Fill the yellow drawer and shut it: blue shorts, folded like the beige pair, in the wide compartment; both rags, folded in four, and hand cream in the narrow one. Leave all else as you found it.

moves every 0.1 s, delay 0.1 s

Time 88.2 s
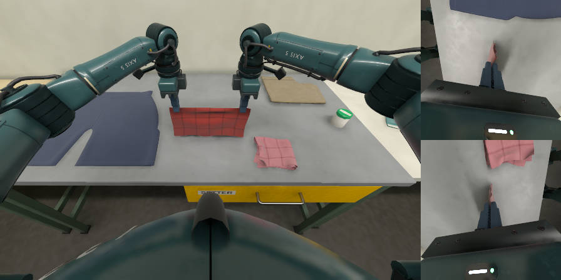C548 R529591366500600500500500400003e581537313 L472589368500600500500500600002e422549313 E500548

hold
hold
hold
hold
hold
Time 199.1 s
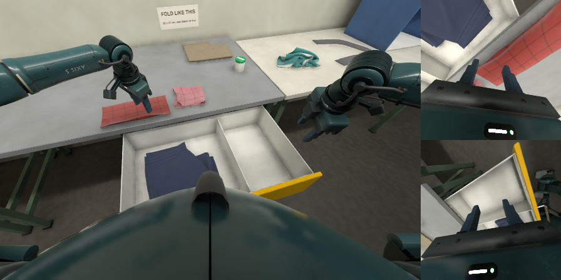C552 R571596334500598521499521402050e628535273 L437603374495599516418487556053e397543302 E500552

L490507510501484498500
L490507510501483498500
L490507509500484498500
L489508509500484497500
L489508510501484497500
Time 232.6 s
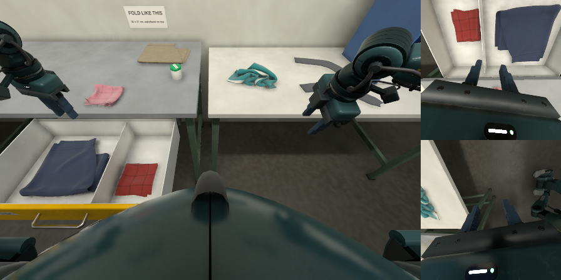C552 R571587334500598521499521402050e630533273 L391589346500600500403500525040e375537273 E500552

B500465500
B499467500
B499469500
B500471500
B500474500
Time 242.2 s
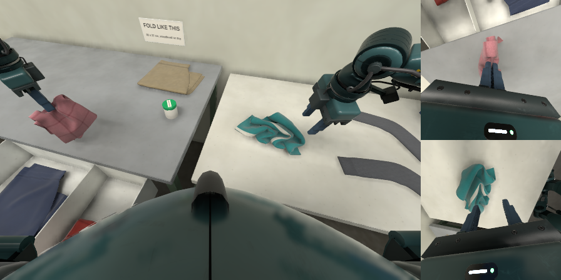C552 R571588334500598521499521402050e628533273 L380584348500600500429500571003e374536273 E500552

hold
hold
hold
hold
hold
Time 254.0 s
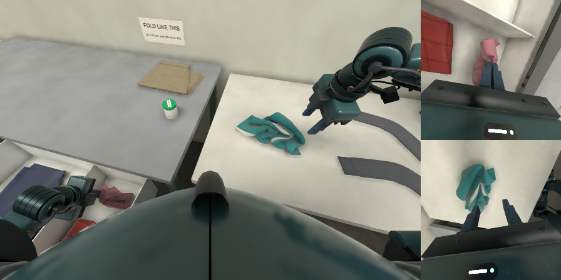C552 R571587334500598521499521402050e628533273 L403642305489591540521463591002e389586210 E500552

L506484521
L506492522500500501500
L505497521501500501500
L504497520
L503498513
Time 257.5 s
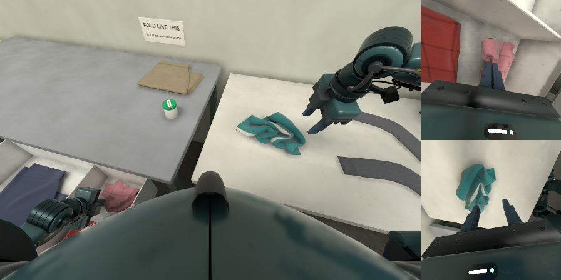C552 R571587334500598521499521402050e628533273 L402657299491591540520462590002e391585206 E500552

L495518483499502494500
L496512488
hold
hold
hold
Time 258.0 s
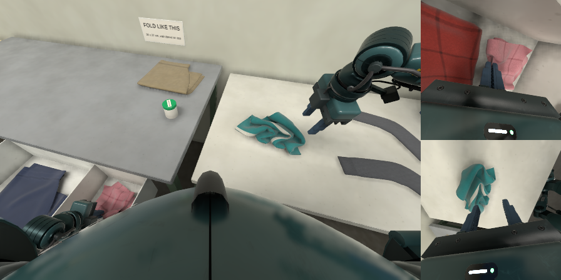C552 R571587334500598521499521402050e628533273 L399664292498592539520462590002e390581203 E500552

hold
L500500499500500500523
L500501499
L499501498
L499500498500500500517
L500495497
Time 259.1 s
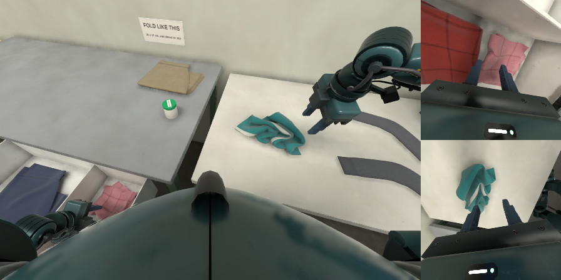C552 R571587334500598521499521402050e628533273 L399658290499593536521465591040e387576202 E500552

L501476502494501499500
L502473505494501499500
L503472507494500499500
L503471508493500499500
L503471508493501499500
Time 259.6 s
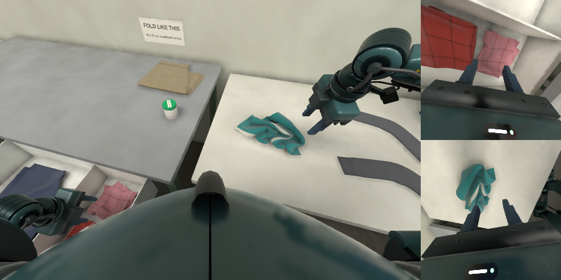C552 R571588334500598521499521402050e628533273 L400643292501597525521475595055e379569209 E500552

L502472508493501499500
L502472508494501499500
L502474507494501499500
L501484504496500499500
hold
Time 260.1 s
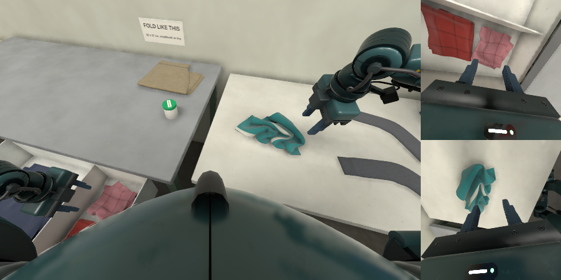C552 R571588334500598521499521402050e628533273 L401629296503599515522485596055e374564217 E500552

L500500500
hold
L501498502500500500515
L506486512499500500500
L511473524497501500500
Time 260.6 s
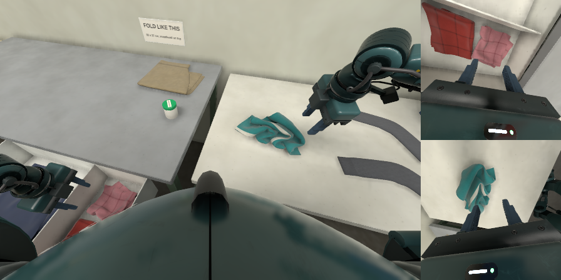C552 R571588334500598521499521402050e628533273 L401627296504599513522486597060e373564219 E500552

L514467529496501501500
L513468528496500501500
L507481516e494467531
L502492506e500499507
Le503523495
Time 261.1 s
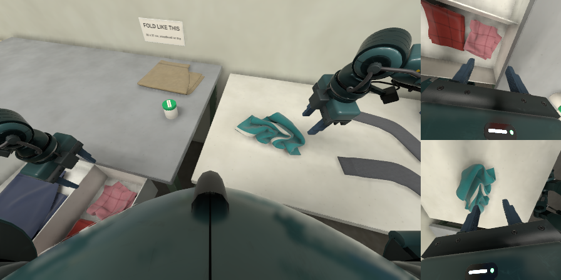C552 R571588334500598521499521402050e628533273 L406612309502600508522492597070e366545241 E500552

L499500500e505528494
Le506531493
L499500500500499501500e508533495
Le510534497
L499500500e512534497
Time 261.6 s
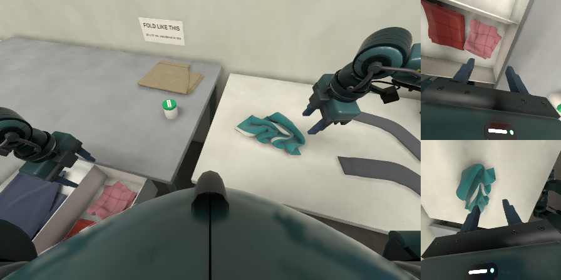C552 R571587334500598521499521402050e628533273 L407612309503600508522491597070e369560238 E500552

L502499504500500500515e510526503
L510496514e504509520
L516494523499499501500e504505536
L520492529498499501500e511515543
L524490534e519520550
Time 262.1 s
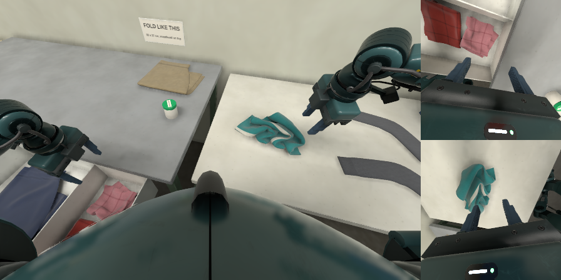C552 R571588334500598521499521402050e628533273 L412610316501600507522493597085e375573250 E500552

L528488539498500500500e520510555
L530487541498500500500e519497556
L531487541498500500500e519489554
L530488541e520485550
L530487542499500500500e526488547
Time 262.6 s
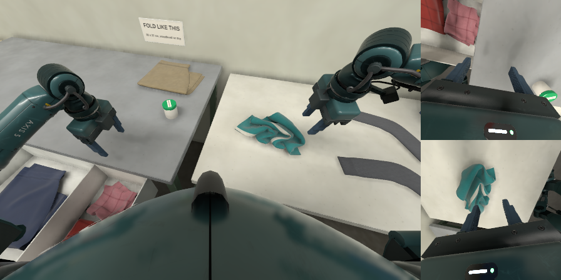C552 R571588334500598521499521402050e628533273 L426605334501600503523497597085e383574274 E500552

L530487541498500500500
L529490540
L527495539500500499500e529486534
L525500537e524480529
L524502537e525478527
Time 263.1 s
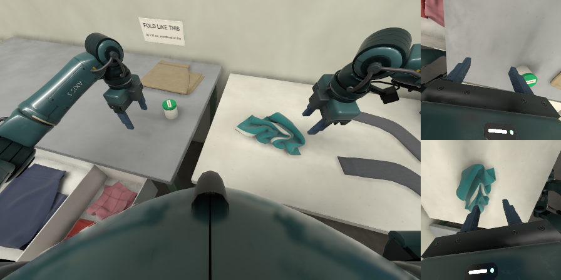C552 R571588334500598521499521402050e628533273 L441599356500600499523501597085e399568297 E500552

L524503538e531483526
L524503538
L525503538
L524503538
L521503532
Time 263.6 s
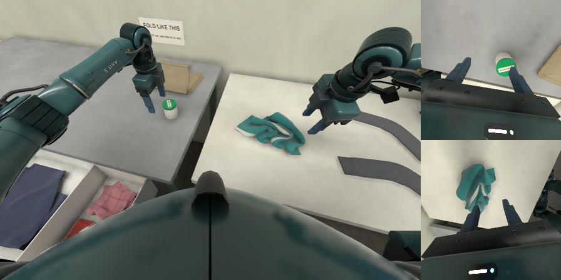C552 R571587334500598521499521402050e628533273 L454599375500600500522501597085e417559310 E500552

L511502517
hold
hold
hold
hold
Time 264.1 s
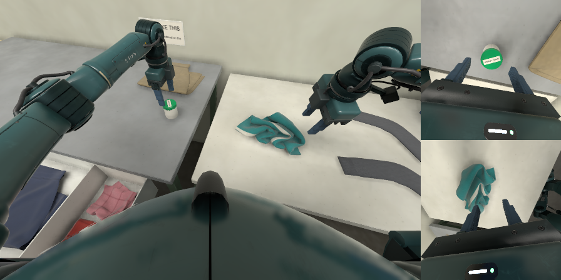C552 R571587334500598521500521402050e628533273 L459600383500600500522500597085e429554314 E500552

L500514500499500500489
L500527501
L500534501
L499530501
L499519500
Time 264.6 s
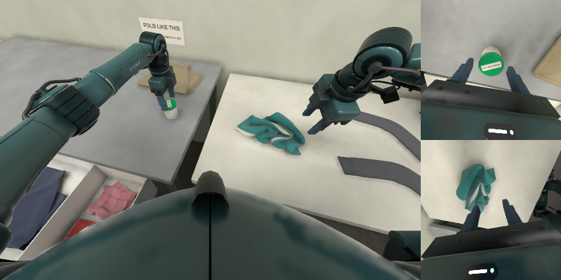C552 R571587334500598521499521402050e628533273 L459611384500600499522501597074e431559314 E500552

L500506500
hold
L500500500
L500500500500500500493
hold
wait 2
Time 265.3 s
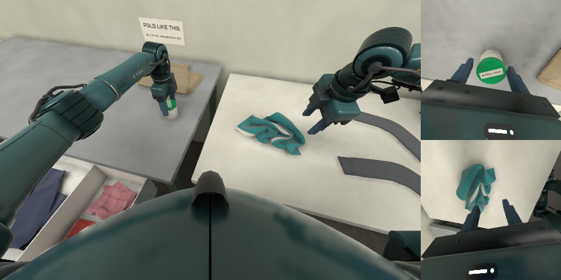C552 R571587334500598521499521402050e628533273 L459614384500600500522500597074e431560313 E500552

hold
hold
L500500500500500500493
hold
L500500500500500500493
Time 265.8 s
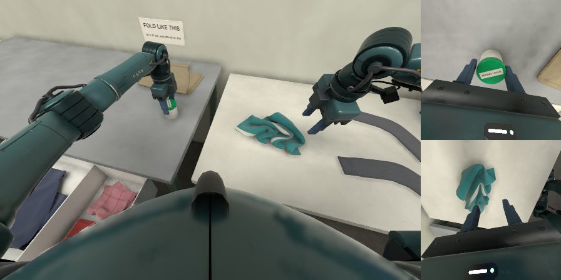C552 R571587334500598521499521402050e628533273 L459614384500600500522500597060e431560313 E500552

hold
L500500500500500500493
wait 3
L500492499
L499483498
L499477497
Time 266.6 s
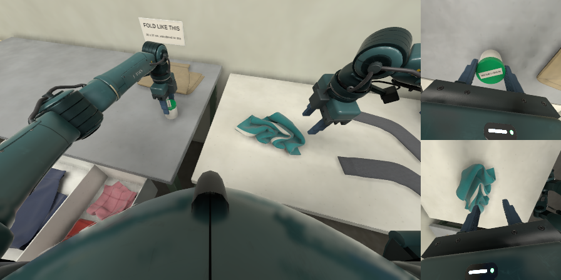C552 R571588334500598521499521402050e628533273 L459613384500600500522500597056e431559313 E500552

L498477495
L495480487
L492483479500501500500
L490485474
L490486471500501500500
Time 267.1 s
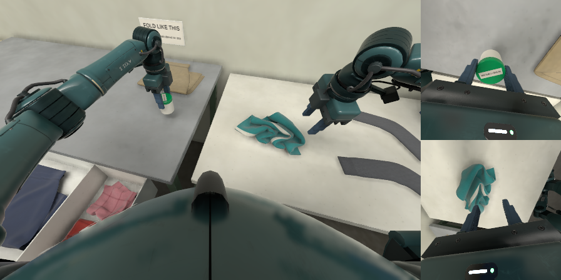C552 R571588334500598521499521402050e628533273 L457602378500600500523500597056e421558312 E500552

L488493464e467512482
L485500457e461511476
L483504453499501499500e459505474
L483504452e460502472
L483504452
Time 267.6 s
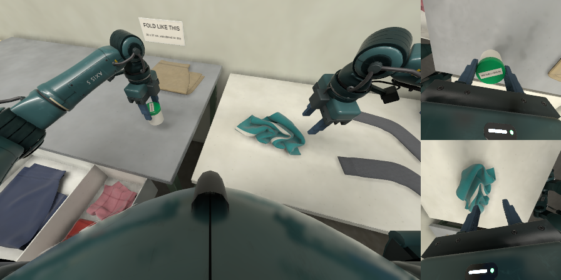C552 R571588334500598521499521402050e628533273 L450600359500600501524499597056e402562301 E500552

L483504452
L483504452499501500500
L483504453
L484505453
L485504456
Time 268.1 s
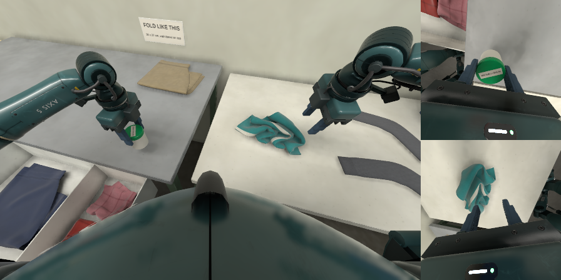C552 R571587334500598521499521402050e628533273 L441602334500600501526499597056e384562284 E500552

L490502472
L496501490
hold
hold
B499500500
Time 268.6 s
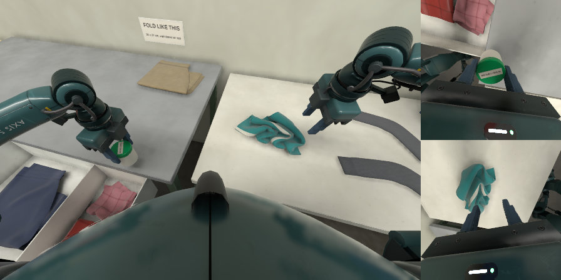C552 R571587334500598521499521402050e628533273 L436603322500600500525500597056e377560274 E500552

B493502500
B482505500
L500499499 B469508500
B457511500
B448514500
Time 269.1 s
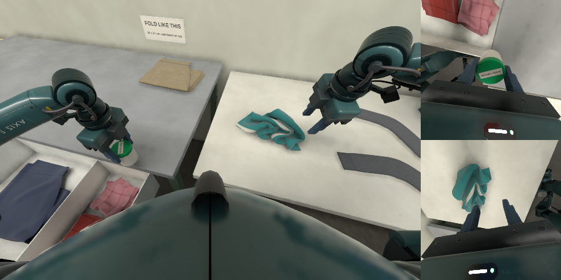C552 R571588333500598521499521402050e628533272 L436604322500600500525500597056e377560274 E500552

B443516500
B439517499
B438517499
B441516500
B446514500
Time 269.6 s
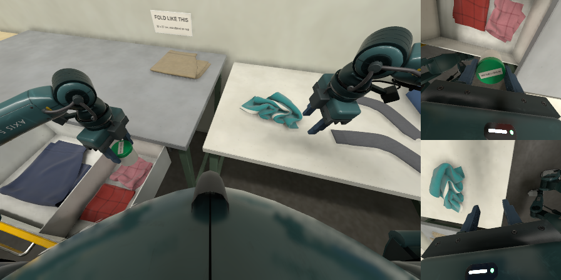C552 R571587334500598521499521402050e627533270 L436603322501600500525500597056e377560272 E500552

B455512500
B465509500
B478506500
B491502500
hold
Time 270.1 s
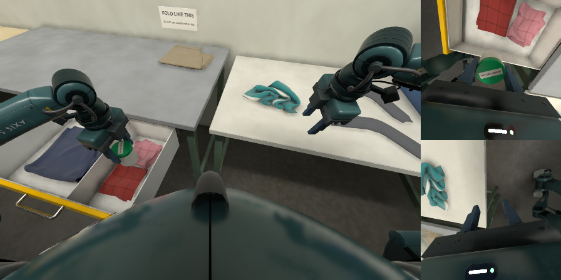C552 R571587334500598521499521402050e628533273 L436603322501600500525499597056e378560275 E500552

hold
hold
hold
hold
hold
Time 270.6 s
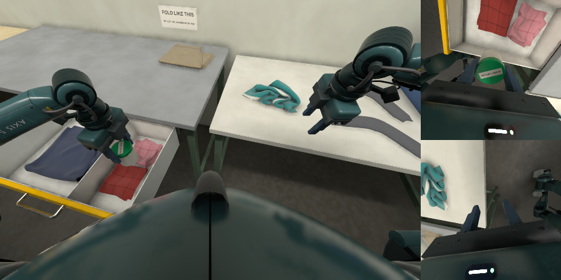C552 R571587334500598521499521402050e628533273 L436603322501600500525500597056e377560275 E500552

L499518499
L498536498
L497544497
L497543498
L499542499
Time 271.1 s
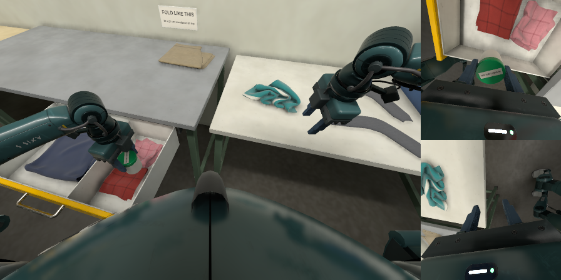C552 R571587334500598521499521402050e628533273 L435618321500600500525500597056e377563272 E500552

L500542499
L500541499
L500541499
L500542499
L500542499
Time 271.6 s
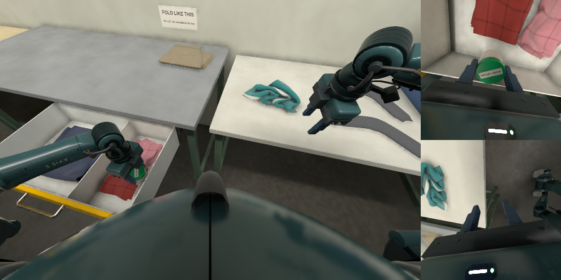C552 R571587334500598521499521402050e628533273 L435641321500600500525500597056e380571270 E500552

L500538499
L500532500
L500524500
L500517500
L500508500
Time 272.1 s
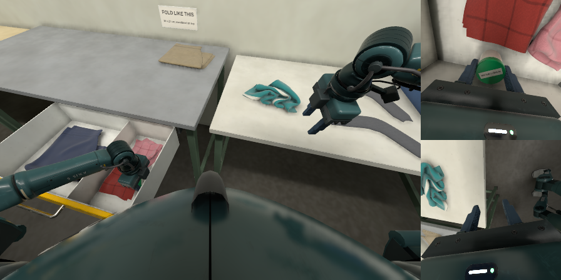C552 R571587334500598521499521402050e628533273 L435659321500600500526500597056e384578270 E500552

hold
hold
hold
L500503499500500500520
L500502500
L500500500
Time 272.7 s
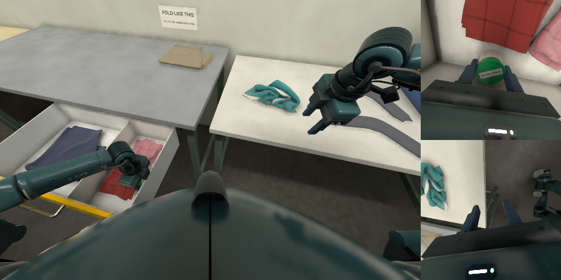C552 R571587334500598521499521402050e628533273 L435659321500600500526500597060e384579270 E500552

hold
hold
hold
hold
hold
L500486500
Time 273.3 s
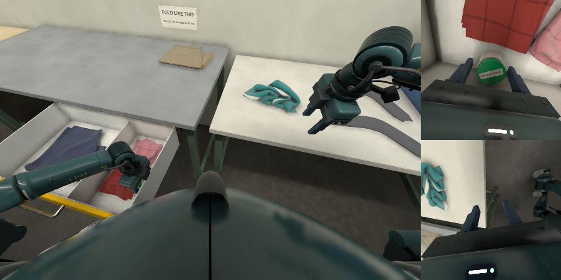C552 R571587334500598521499521402050e628533273 L435659321500600500526500597076e384579270 E500552

L500472501
L500466501
L499467500
L498464500
L496461499
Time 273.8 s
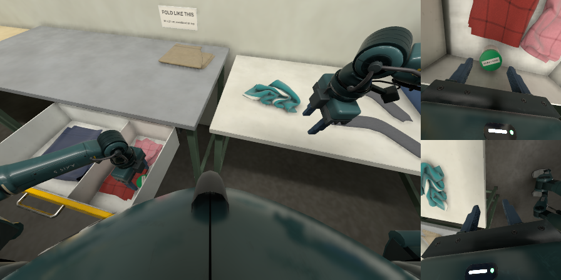C552 R571587334500598521499521402050e628533273 L435644321500600500525500597076e381573270 E500552

L495460499
L495460499
L495460499
L495460499
L495460499
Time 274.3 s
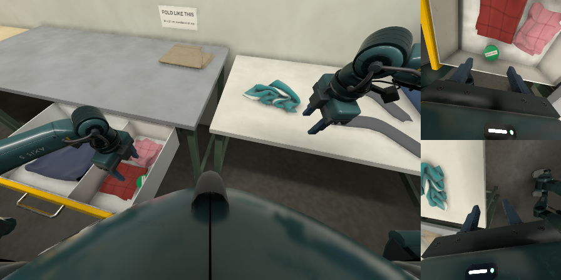C552 R571587334500598521499521402050e628533273 L432622320500600500525500597076e376564269 E500552

L495463499500500501500
L497477500
L498491500
L499500500499500500500
hold
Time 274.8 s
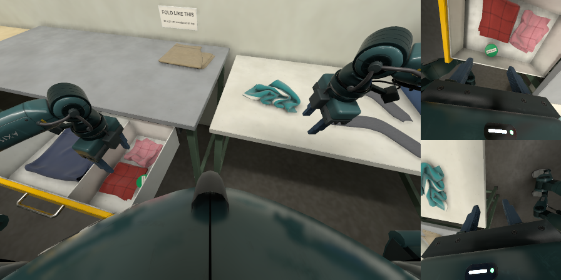C552 R571587334500598521499521402050e628533273 L431609320500600501525500597076e374559269 E500552

hold
L494510515505500502460
L487519530509500504460
L483524536511499504460
L483524537511499504460
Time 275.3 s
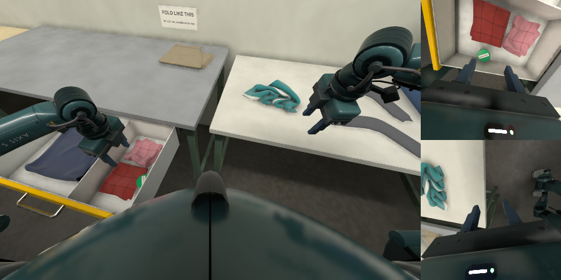C552 R571587334500598521499521402050e628533273 L427615328496600508525493597058e375561269 E500552

L483524536511499504460
L483524536511499504460
L485529534511499504464
L486535533511499504500
L488537532510499504500
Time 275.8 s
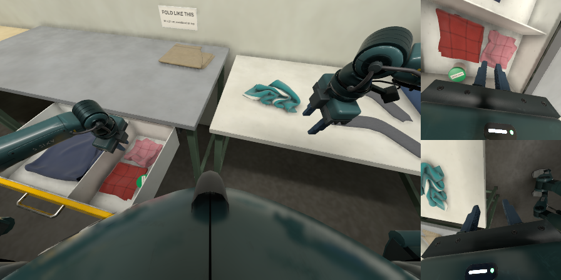C552 R571587334500598521499521402050e628533273 L419629346489596527524477594013e378566272 E500552

L488537531510498504500
L488537531510498504500
L487538531509498504500
L490535525506499502500
L493533518
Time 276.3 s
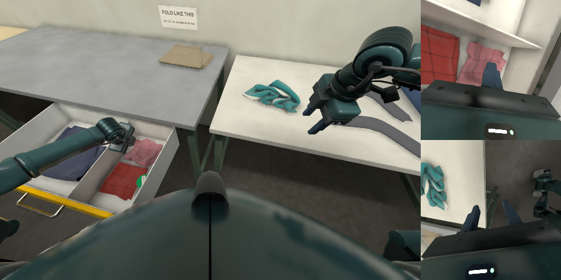C552 R571587334500598521499521402050e628533273 L412649363481589541523464590000e386576276 E500552

L494532515
L495530513
L497519508
hold
hold
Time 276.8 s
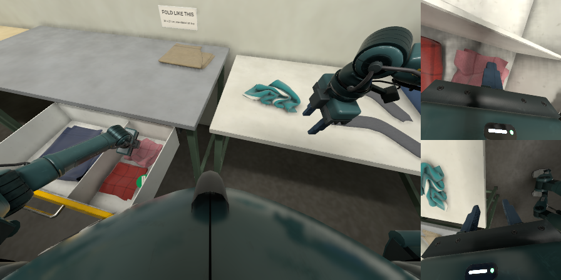C552 R571587334500598521499521402050e628533273 L409662369481589542524463590000e395582281 E500552

hold
L501508500
L502515500
L502513499
hold
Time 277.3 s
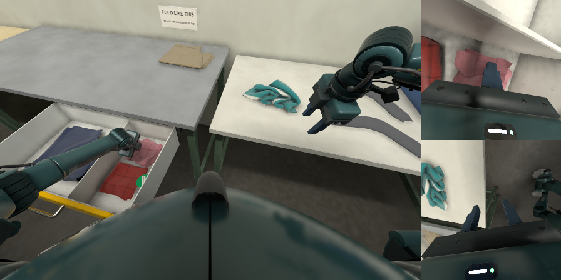C552 R571587334500598521499521402050e628533273 L410665370481589543524462589000e396584282 E500552

hold
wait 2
L500502500
L502501501
L505501504
L508501508
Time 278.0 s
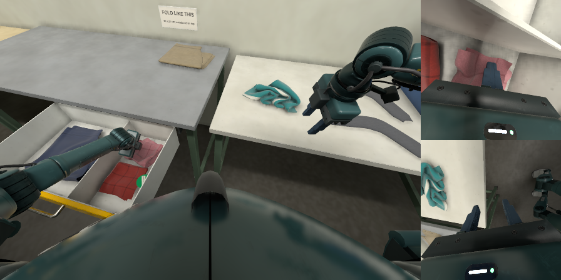C552 R571587334500598521499521402050e628533273 L411665370481589542524462589000e397584282 E500552

L509501510
L509502509
L506502505
L503501502
hold
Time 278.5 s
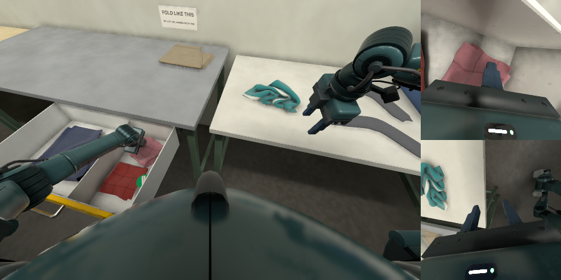C552 R571587334500598521499521402050e628533273 L414665374481589542524462590000e401585285 E500552

hold
L500495499
L501486497
L501473491
L502463484
L502460481
